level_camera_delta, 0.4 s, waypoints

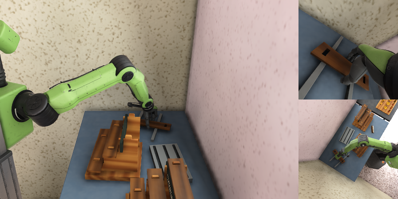R 37 771 1291, 12 99 -2, 25 -1 97, 67, tips 15 6 124, 24 88 125, 6 88 125, -10 40 66. Base. Camera 800, 2 44 90, 100 -4 0

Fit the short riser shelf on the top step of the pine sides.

R499500499500500500488t500507500i500494500m500495500r500500500 B500500500
